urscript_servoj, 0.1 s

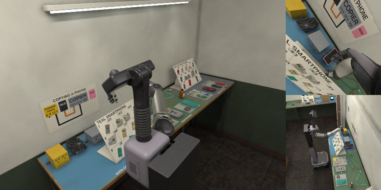R joints 121 49 73 70 102 89 -163, 549 -265 306, -38 -2 -93, 92 5 -38, 34, tips 13 19 104, 17 64 105, 3 67 105, -11 68 102. Torso joints 813. Base. Camera -381 467 917, 60 -67 -44, -76 -65 -5
servoj([2.1086, 0.8498, 1.2721, 1.2288, 1.7854, 1.5452, -2.8485])
rq_move(147)
set_thumb([0.013, 0.019, 0.104])
set_index([0.017, 0.064, 0.105])
set_middle([0.003, 0.067, 0.105])
set_ring([-0.011, 0.068, 0.102])
set_torso([0.813])
set_base([0.000, 0.000, 0.0000])

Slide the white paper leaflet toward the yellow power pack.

servoj([2.1075, 0.8760, 1.2670, 1.2750, 1.7788, 1.5324, -2.8295])
rq_move(145)
set_index([0.018, 0.063, 0.105])
set_middle([0.003, 0.065, 0.105])
set_ring([-0.010, 0.065, 0.102])
